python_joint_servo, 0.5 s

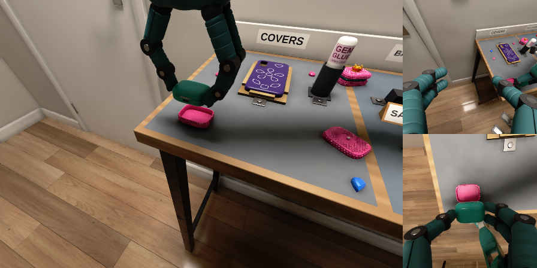R joints 83 34 -67 102 -99 93 24, 401 -16 74, 0 0 -100, -51 -86 -1, 44, tips 0 -30 145, 12 30 146, -12 30 146. L joints 54 75 -28 114 -90 57 -88, 518 195 249, 52 -56 -64, -73 -68 1, 75, tips 0 46 146, 12 -45 147, -12 -45 147. Torso joints 484. Base. Head -6 45. Camera 189 -8 192, 71 -7 -70, -10 -99 0
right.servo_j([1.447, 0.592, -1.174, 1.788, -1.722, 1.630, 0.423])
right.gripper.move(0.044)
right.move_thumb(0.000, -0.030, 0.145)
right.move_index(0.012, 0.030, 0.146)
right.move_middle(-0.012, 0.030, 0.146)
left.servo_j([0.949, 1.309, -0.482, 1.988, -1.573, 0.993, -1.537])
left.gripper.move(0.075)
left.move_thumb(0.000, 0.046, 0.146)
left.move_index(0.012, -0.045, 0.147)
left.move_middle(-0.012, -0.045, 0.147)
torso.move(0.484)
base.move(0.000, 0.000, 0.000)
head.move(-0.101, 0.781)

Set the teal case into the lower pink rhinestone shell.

right.servo_j([1.409, 0.591, -1.203, 1.715, -1.767, 1.582, 0.336])
right.gripper.move(0.029)
right.move_thumb(0.000, -0.020, 0.143)
right.move_index(0.012, 0.022, 0.145)
right.move_middle(-0.012, 0.022, 0.145)
left.move_index(0.012, -0.046, 0.147)
left.move_middle(-0.012, -0.046, 0.147)
head.move(-0.099, 0.780)
